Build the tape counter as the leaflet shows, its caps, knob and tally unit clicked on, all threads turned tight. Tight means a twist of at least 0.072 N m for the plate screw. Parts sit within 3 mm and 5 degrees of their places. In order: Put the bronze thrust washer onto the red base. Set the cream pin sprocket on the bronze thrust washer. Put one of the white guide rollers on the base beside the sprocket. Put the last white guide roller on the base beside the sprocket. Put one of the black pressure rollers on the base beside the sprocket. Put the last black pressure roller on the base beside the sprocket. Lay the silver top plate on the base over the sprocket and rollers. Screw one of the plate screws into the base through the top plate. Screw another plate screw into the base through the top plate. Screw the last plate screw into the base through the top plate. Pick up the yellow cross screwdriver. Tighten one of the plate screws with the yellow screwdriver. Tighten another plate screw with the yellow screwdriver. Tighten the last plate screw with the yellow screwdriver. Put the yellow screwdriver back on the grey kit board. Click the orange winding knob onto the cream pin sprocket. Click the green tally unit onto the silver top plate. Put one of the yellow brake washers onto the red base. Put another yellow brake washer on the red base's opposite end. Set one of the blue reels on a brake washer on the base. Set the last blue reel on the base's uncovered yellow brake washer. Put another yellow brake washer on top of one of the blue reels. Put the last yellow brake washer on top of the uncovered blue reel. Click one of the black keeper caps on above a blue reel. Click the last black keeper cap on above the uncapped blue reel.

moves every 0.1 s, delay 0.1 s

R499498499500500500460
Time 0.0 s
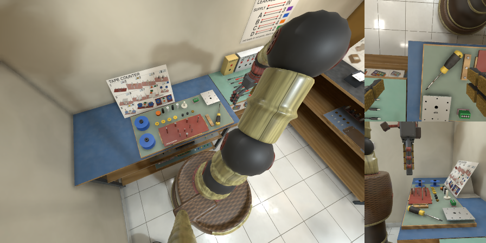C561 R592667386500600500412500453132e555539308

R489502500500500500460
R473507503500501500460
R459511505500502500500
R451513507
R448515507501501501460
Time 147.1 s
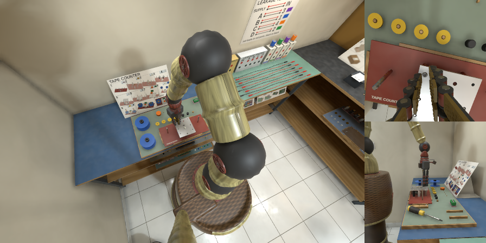C561 R490707365500600501579499562014e514549315

R501499500500486500500
R502499501500462500500
R502498502500447500500
R502498502500442500500
R501498502500441500500
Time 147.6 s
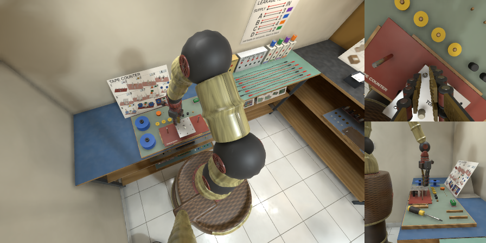C561 R490707366500600501520499598014e514549315

R500498502499440500500
R500498502499440500500
R500498502500441500500
R499498501500441500500
R499498500500441500500
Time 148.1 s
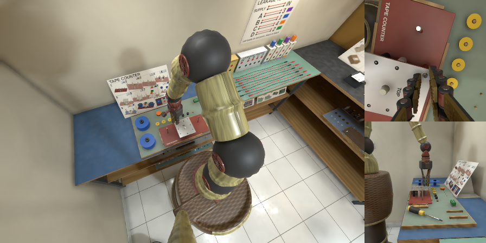C561 R489707367500600500420500560014e514550316

R499499499500441501500
R499499499500441501500
R500499499500441500500
R500498499500441500500
R500498499500441500500
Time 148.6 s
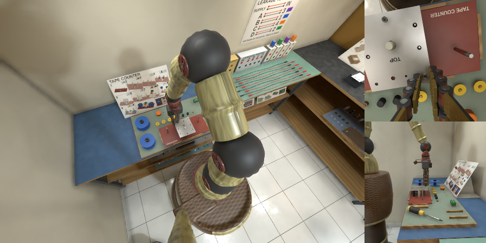C561 R489707367500600500411500454014e513550316

R500499499500441500500
R500499498500441500500
R499499498500441500500
R500498498500441500500
R501498497500441500500
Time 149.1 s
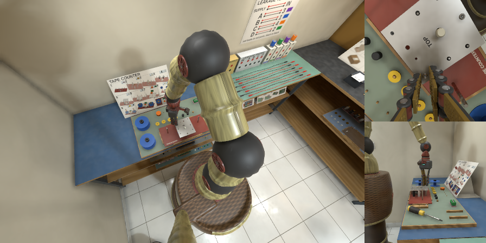C561 R488707366500600500503500400014e513550316

R501499497500440500500
R501499497500440500500
R502499497500441500500
R503499497500441500500
R504500498500441500500
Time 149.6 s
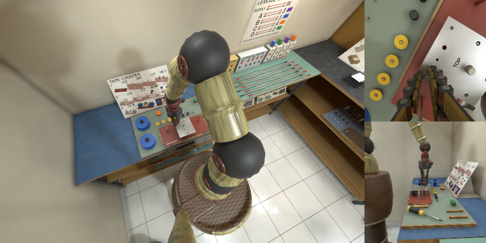C561 R488707365500600500591500460014e513549315

R504499499500441501500
R504499499500454500500
R502499499500478500500
hold
hold
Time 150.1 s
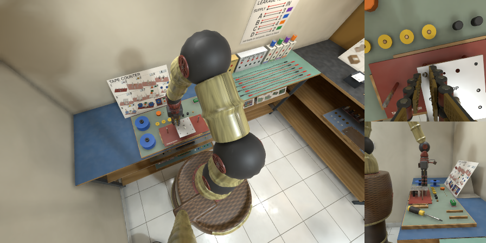C561 R489707365500600500597500522014e513549315

R501499499500500500493
hold
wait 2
R501499500
hold
R501499500500505500500
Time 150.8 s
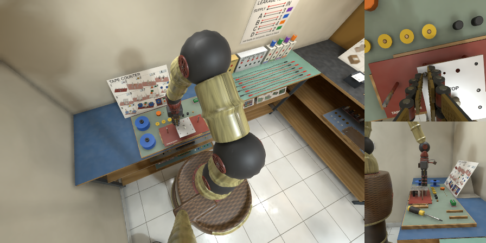C561 R489707364500600500597500523008e513549315

R499499500500525500497
R498499500501547500500
R498499500501557501500
R498499501500559501500
R499499502500559501500
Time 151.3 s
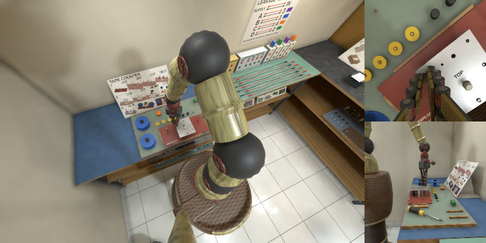C561 R488707365500600501589500454008e513550315

R500499502500559500500
R500499502500560500500
R501499502500560500500
R502499502500559500500
R503499502500559500500
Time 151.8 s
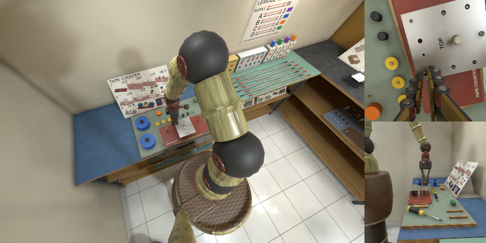C561 R487707366500600500497500400008e513550316

R503499502500559500500
R504499501500559500500
R504499501500559500500
R504499500500560500500
R505499499500560500500
